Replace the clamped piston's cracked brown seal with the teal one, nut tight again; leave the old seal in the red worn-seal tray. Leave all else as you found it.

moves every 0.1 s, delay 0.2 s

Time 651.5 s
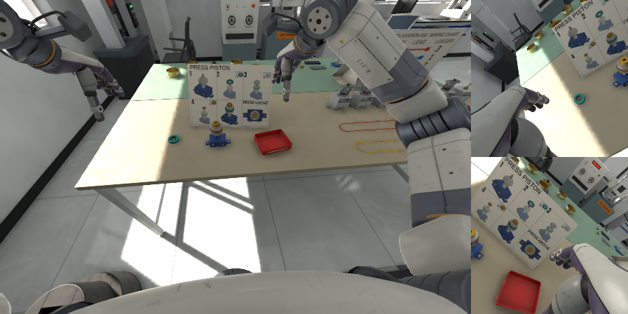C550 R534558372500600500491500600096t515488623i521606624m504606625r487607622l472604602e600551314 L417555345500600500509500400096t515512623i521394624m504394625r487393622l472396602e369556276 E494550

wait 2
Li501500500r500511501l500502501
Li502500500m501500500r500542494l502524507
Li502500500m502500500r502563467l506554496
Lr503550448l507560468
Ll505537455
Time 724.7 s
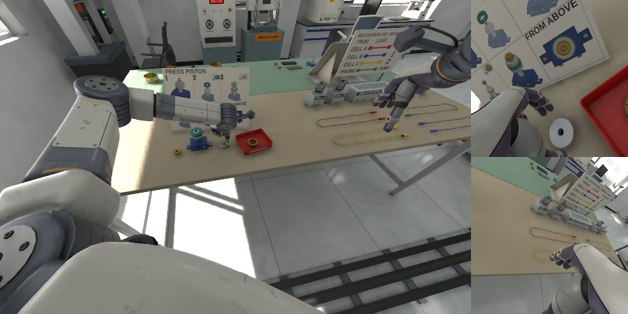C549 R595558340500600500538500593096t515488623i521606624m504606625r487607622l472604602e626552258 L486628391500600500534500406060t515489624i523415625m506414625r490460565l479461559e421549339 E522549

hold
hold
L500500500
Lt500488500i500512500m500512500
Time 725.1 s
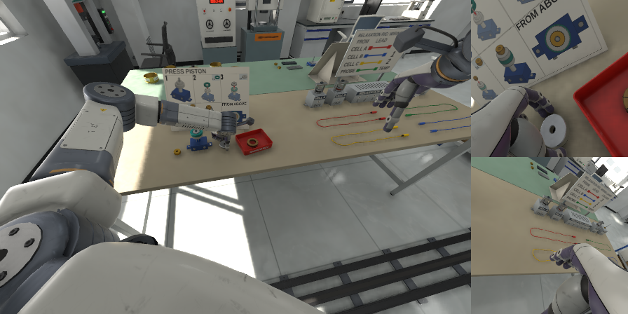C549 R595558340500600500538500593096t515488623i521606624m504606625r487607622l472604602e626552258 L486633391500600501534501406058t515489624i524416625m506416625r490460566l479461560e422553339 E522549

hold
Lt500489500i500511500m500511500
Lt500497499i500499499m500500499l500500499
Lt501489498i499501499m500502498r500500497l500500497
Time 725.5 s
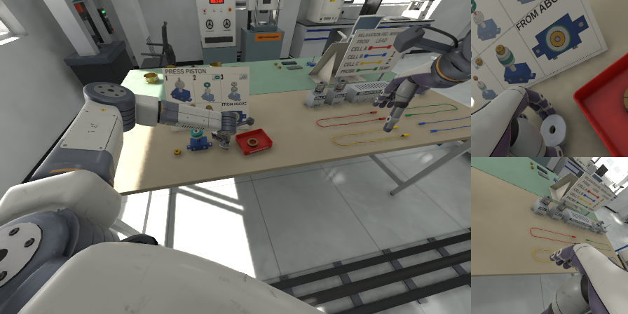C549 R595558340500600500538500593096t515488623i521606624m504606625r487607622l472604602e626552258 L486634391500600501534501406045t515484625i524424626m506424626r490460566l479461560e422553339 E522549

Lt501482497i499505499m500505498l501500497
Lt501485497i499507499r500500497
Lt500484497i499510499m500510498r500500497l501499497
Li499511499
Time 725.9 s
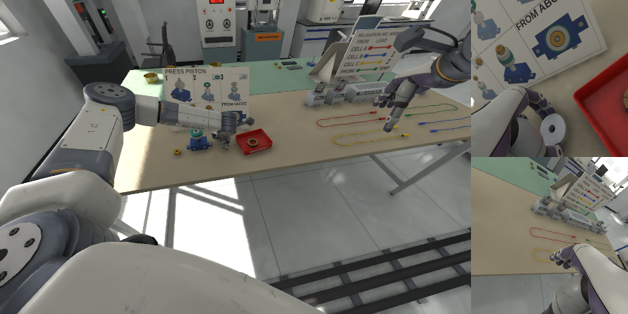C549 R595558340500600500538500593096t515488623i521606624m504606625r487607622l472604602e626552258 L486634391500600501534501406044t516482624i524423625m506422625r490460563l479461557e422553339 E522549

Lr500500497l500500498
Lt501483497i499509499r500500497l500500498
L500498500
L500490500500498500500r500499497l500499498
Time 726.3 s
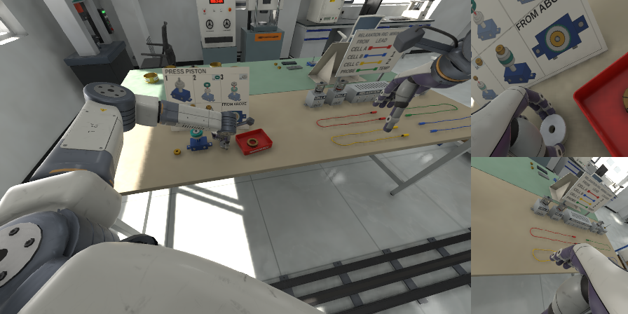C549 R595558340500600500538500593096t515488623i521606624m504606625r487607622l472604602e626552258 L486634391500600501534501406043t515482624i524424625m507423625r490460560l479460554e422553339 E522549

L500480500500496500500e501489500
L498466499500493500500e498482499
L494454499500490500500r500499499l500499499e496479498
L487449499500489500500e490477495
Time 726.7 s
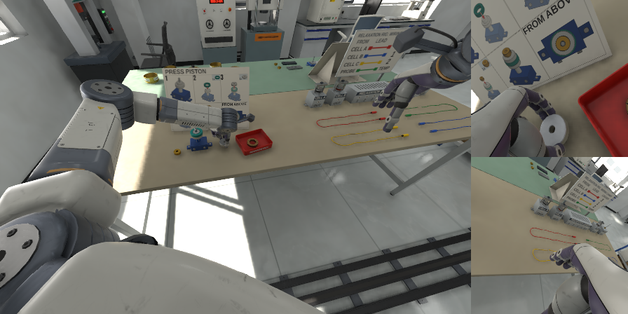C549 R595558340500600500538500593096t515488623i521606624m504606625r487607622l472604602e626552258 L486629391500600501538501407044t515482624i524424626m507423625r490459557l479459552e422552339 E522549

L481449500499489500500
L470456499499489500500r499498499
L461465499500490500500
L452478498500490500500
